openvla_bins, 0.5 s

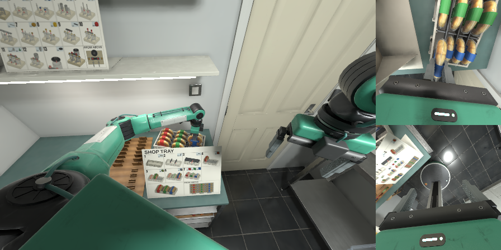R 271 91 319, 0 73 68, 90 30 -32, 110. L 47 80 822, 0 73 69, 19 -67 71, 17. Base. Head 26 43. Camera 810, 0 -73 -68

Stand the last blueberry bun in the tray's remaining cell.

128 128 128 128 128 128 255 129 142 139 124 132 127 35 128 128 128 128 128
